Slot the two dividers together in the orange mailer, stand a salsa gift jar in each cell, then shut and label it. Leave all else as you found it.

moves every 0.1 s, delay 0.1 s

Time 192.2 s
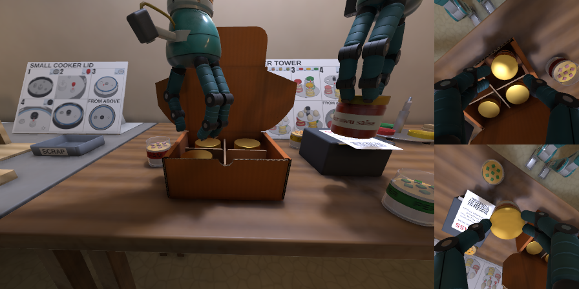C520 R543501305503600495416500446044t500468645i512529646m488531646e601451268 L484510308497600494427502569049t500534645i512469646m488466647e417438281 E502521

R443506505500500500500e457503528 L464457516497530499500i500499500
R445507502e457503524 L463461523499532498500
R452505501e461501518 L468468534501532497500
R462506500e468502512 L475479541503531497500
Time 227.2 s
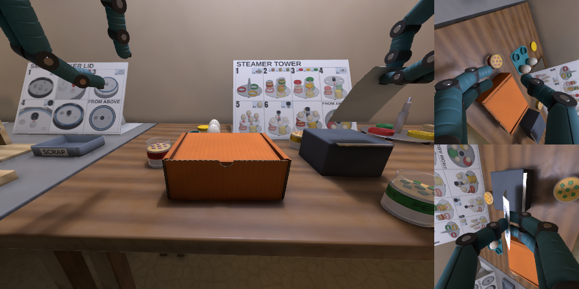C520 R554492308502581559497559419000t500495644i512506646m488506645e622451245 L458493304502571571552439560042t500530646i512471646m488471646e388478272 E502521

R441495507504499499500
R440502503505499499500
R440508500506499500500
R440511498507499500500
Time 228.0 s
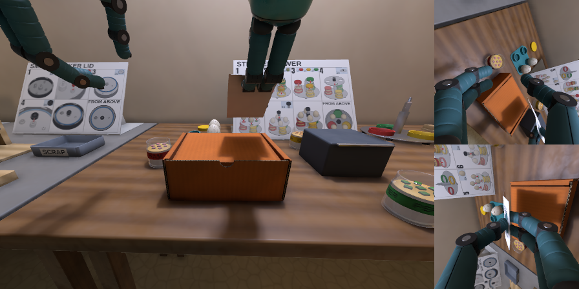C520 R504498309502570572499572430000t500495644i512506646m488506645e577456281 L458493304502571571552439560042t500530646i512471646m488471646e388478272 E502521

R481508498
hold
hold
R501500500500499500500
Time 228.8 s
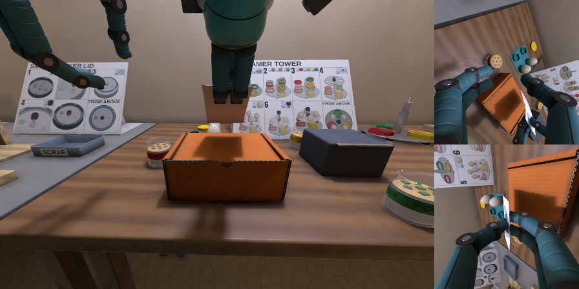C520 R499501308501568573499573432000t500495644i512506646m488506645e572458283 L458493304502571571552439560042t500530646i512471646m488471646e388478272 E502521

R498516497t500515492i500488494m500488494
R499517497t500513494i500489495m500490496
R500517496t500512494i500490495m500491496
R500517494t500511495i500491496m500492497
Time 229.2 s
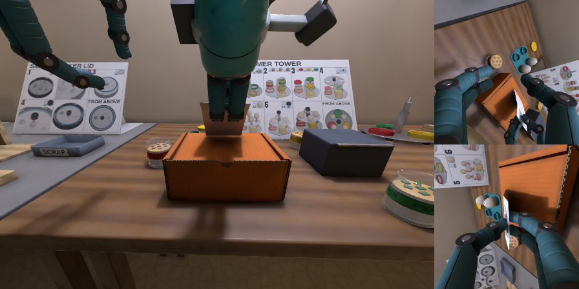C520 R499508307501568573499573432000t500494645i512507646m488507646e570462283 L458493304502571571552439560042t500530646i512471646m488471646e388478272 E502521

R500517493
R500517494499500500500t500510496i500492497m500492497
R500517496498500500500
R500516498497500500500m500493497
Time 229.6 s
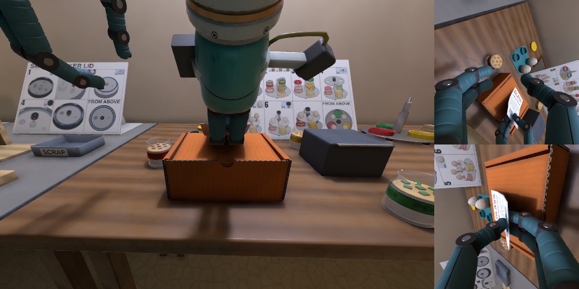C520 R499515304501569572499572431000t500494645i512507646m488507646e569467284 L458493304502571571552439560042t500530646i512471646m488471646e388478272 E502521

R500511499497500500500t500509496
hold
hold
Ri500492497
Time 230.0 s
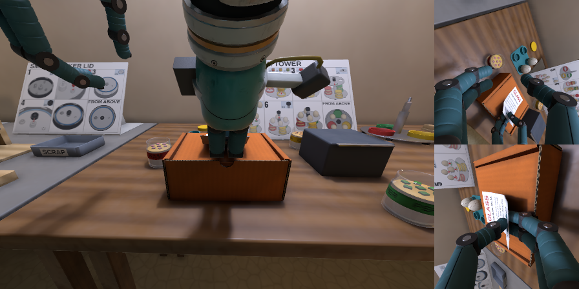C520 R499518304501571571499571429000t500494645i512507646m488507646e569468284 L458493304502571571552439560042t500530646i512471646m488471646e388478272 E502521

Rt500507497i500494498m500495498
R500500501497500500500t500502499i500498499m500498499
R500499502493500500500t500499500i500501500m500501500
R500498504488500500500t500498500i500502500m500502500
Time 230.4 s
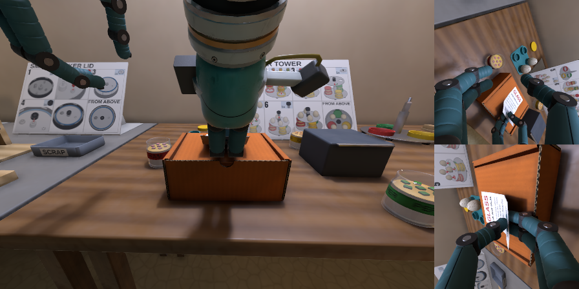C520 R499518304501574567499567426000t500493646i512508647m488508646e570468284 L458493304502571571552439560042t500530646i512471646m488471646e388479272 E502521

R500498505484500500500t500497500i500503500m500504500
R499498506481500501500t500496500i500504500m500505500
R499498506480500501500t500487500i500513500m500514500
R500499506479500501500t500487500i500513500m500516500
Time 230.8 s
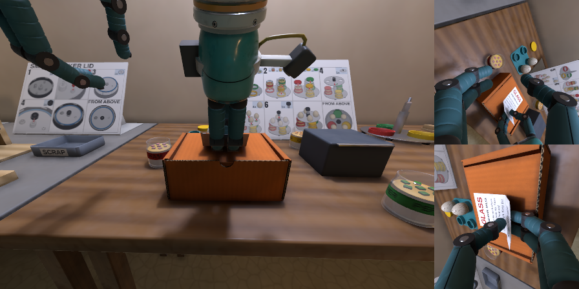C520 R499518306501589545498545411008t500488646i512514647m488513646e573466283 L458493304502571571552439560042t500530646i512471646m488471646e388479272 E502521

R500500507479500501500i500509500m500516500
R499501507480500501500m500511500
R499501506480500500500m500508500
R499502506480500500500m500501501
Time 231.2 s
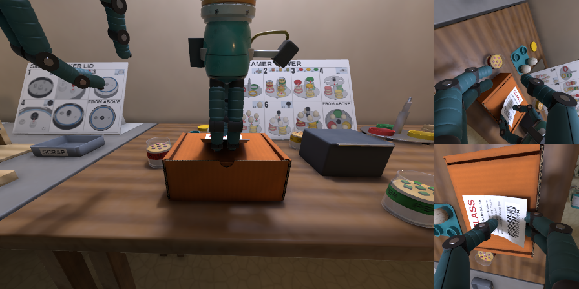C520 R499518308500599516498516401030t500478646i512523647m488528646e571467283 L458493304502571571552439560042t500530646i512471646m488471646e388478272 E502521

R499503506479500500500i500499500m500494501
R500504505479500501500m500492501
R500504503481500501500m500494500
R500503501489500500500
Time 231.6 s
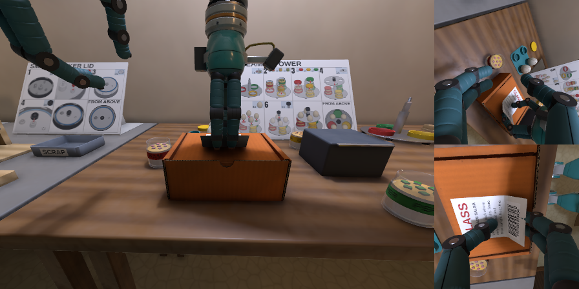C520 R499520310499599485498485401027t500478645i512522647m488523647e565471284 L458493304502571571552439560042t500530646i512471646m488471646e388478272 E502521

hold
R500501499
R500501499500500500500
Ri500499500m500499500
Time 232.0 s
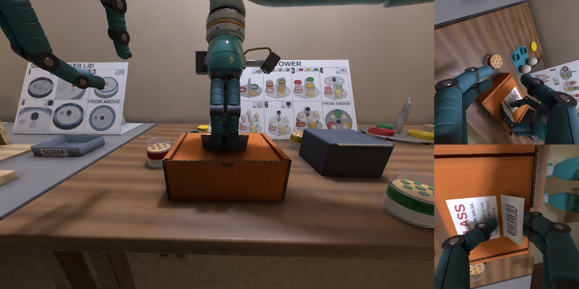C520 R499520309499598482498482402027t500478645i512522647m488522647e564471285 L458493304502571571552439560042t500530646i512471646m488471646e388479272 E502521

hold
R500501500
R500503500
R500504499
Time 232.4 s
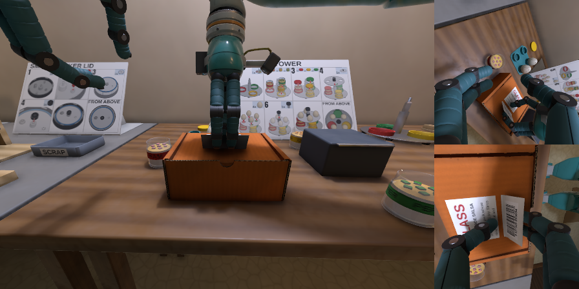C520 R499520310499598482498482402025t500478645i512521647m488521647e564471285 L458493304502571571552439560042t500530646i512471646m488471646e388478272 E502521

R500504499
hold
R500504499
hold
Rt500498501
Ri500510500m500510500
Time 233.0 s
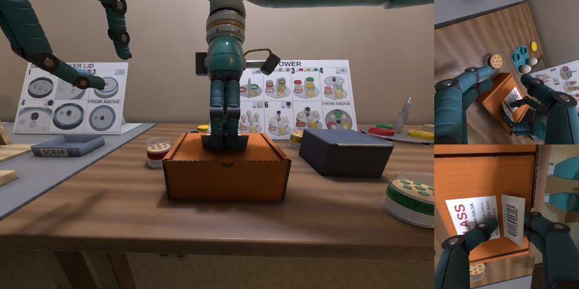C520 R498520310499598482498482402025t500479645i512521647m488521647e565471285 L458493304502571571552439560042t500530646i512471646m488471646e388479272 E502521

Ri500521501m500521501
Ri500521501m500521501
Ri500521500m500521500
Ri500514499m500514499
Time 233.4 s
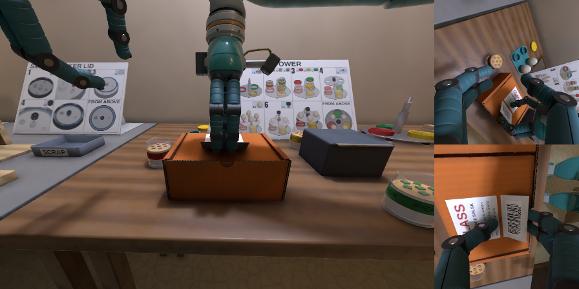C520 R498520310499598482498482402046t500479645i512542648m488542648e565471285 L458493304502571571552439560042t500530646i512471646m488471646e388479272 E502521

hold
hold
hold
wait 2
R500504484
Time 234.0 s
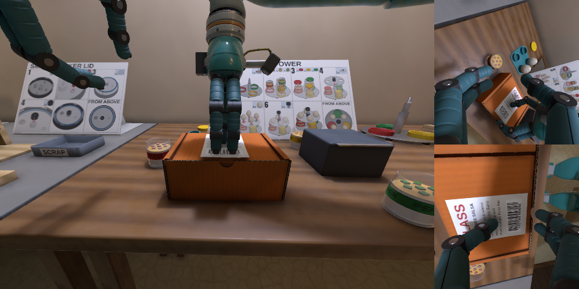C520 R498520310499598482498482402055t500479645i512550647m488551647e565471285 L458493304502571571552439560042t500530646i512471646m488471646e388479272 E502521

R498504471
R490505476t500499501
R483504491
R485503513
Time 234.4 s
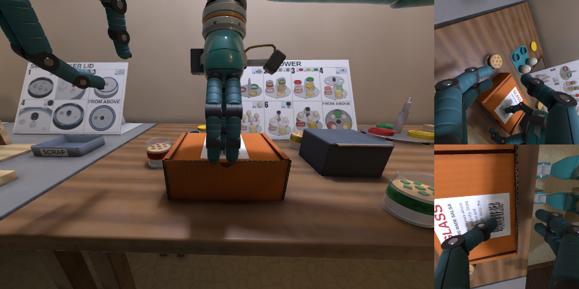C520 R496520302499599483498483402054t500479645i512550647m488551647e564472285 L458493304502571571552439560042t500530646i512471646m488471646e388479272 E502521

R493503531
R499502541
R504502540
R515502530
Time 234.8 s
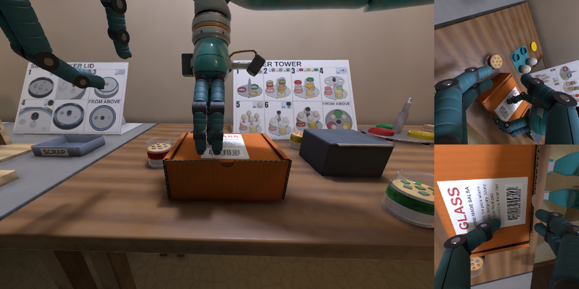C520 R493520314499598481498481402051t500483644i512550647m488551647e556471285 L458493304502571571552439560042t500530646i512471646m488471646e388478272 E502521

R526502517
R528503498e529500499
R522504480
R513504467
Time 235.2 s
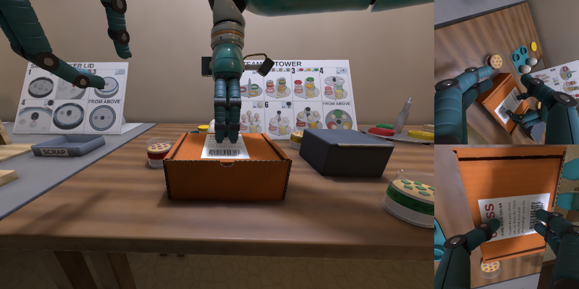C520 R502520318499598482498482402053t500481645i512550647m488551647e565470285 L458493304502571571552439560042t500530646i512471646m488471646e388478272 E502521

R505505461
R501505460
R500505464
R500504477
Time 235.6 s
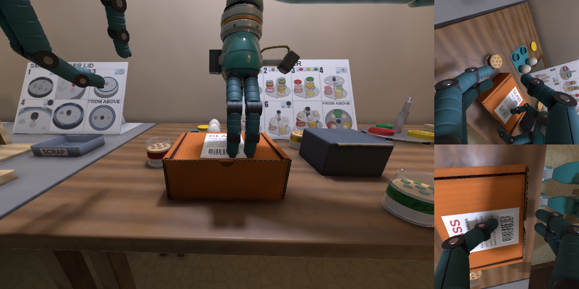C520 R504520303499599483498483401055t500478645i512550647m488551647e574472283 L458492304502571571552439560042t500530646i512471646m488471646e388478272 E502521

R500504490
hold
hold
R501492498t500473500i500494500m500494500 L500499500t500508499i500492500m500492500
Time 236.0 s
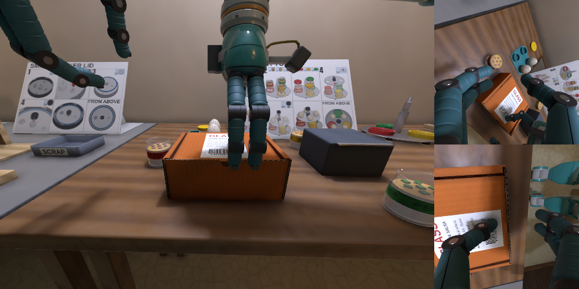C520 R504520299499599483498483401055t500478645i512550647m488551647e574473283 L458492304502571571552439560042t500530646i512471646m488471646e388478272 E502521

R503479497500500499500t500467499i500495500m500495500e503483500 L500498500t500517499i500483500m500483500e498492500
R511466496507500499500t500475499e514464496 Le498491499
R520461491512500499500t500493499e526461490 Lt500510500i500490500
R528460487516500500500t500503500e533467485 Lm500496500
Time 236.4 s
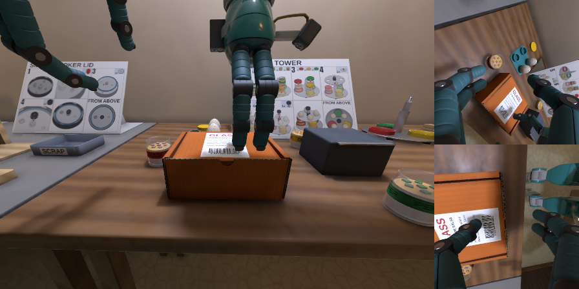C520 R507510297500599489498489401080t500449645i512546647m488546647e580461281 L458492304502571571552439560071t500545645i512457646m488457647e388476272 E502521

R530464486517500500500e534473483
R527470488515500499500
R521477491511500499500 L500500500
R512487495506500499500
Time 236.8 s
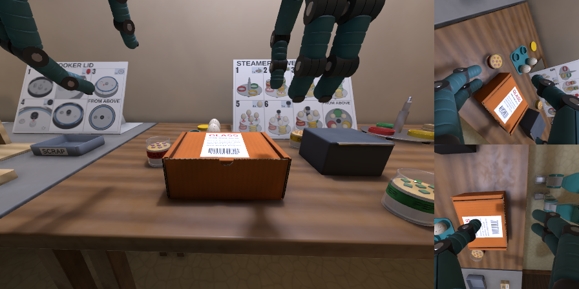C520 R519495292500599513498513401076t500453645i512546647m488546647e592451274 L458491304502571571552439560075t500547645i512455646m488455647e387476272 E502521

hold
R500500501
hold
hold
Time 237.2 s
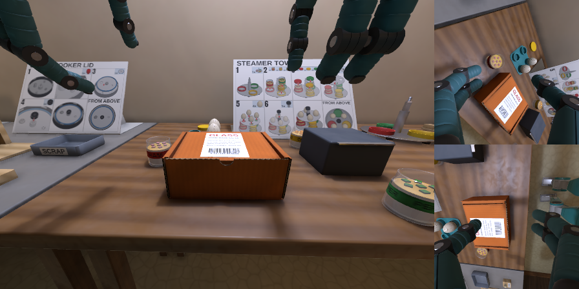C520 R521493292501599516498516401076t500453645i512546647m488546647e593450273 L458491304502571571552439560075t500547645i512455646m488455647e388476272 E502521

hold
hold
hold
hold
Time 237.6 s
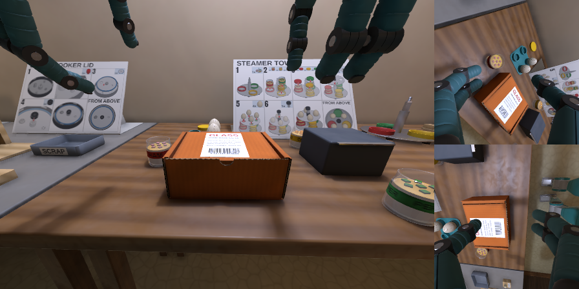C520 R521493292501599516498516401076t500453645i512546647m488546647e593450274 L458491304502571571552439560075t500547645i512455646m488455647e388476272 E502521

hold
hold
hold
hold
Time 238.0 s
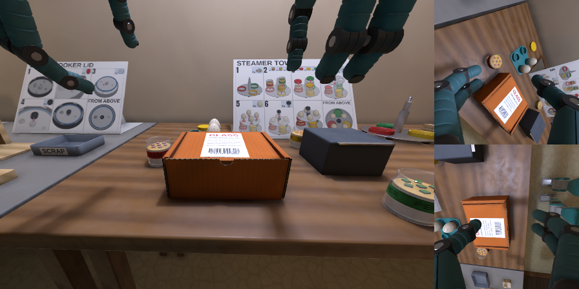C520 R521493292501599516498516401076t500453645i512546647m488546647e593450274 L458491304502571571552439560075t500547645i512455646m488455647e388476272 E502521

done
